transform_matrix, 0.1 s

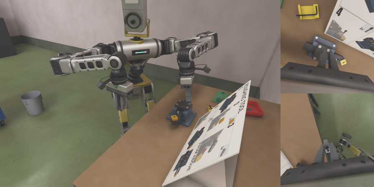R 442 -223 122, 0 0 -100, -82 -58 0, 17. L 498 99 127, 17 12 -98, 74 -68 4, 9. Base. Camera 1029 -356 524, -81 31 -49, 36 93 1
right matrix: 0.579 -0.816 0.001 0.442 -0.816 -0.579 0.004 -0.223 -0.003 -0.003 -1.000 0.122; gripper: 0.017
left matrix: 0.657 0.735 0.166 0.498 0.726 -0.677 0.121 0.099 0.201 0.041 -0.979 0.127; gripper: 0.009
base: 0.000 0.000 0.000

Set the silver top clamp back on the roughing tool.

right matrix: 0.579 -0.816 0.001 0.443 -0.816 -0.579 0.003 -0.219 -0.002 -0.003 -1.000 0.123; gripper: 0.000
left matrix: 0.302 0.926 0.225 0.483 0.924 -0.343 0.172 0.135 0.236 0.156 -0.959 0.124; gripper: 0.010
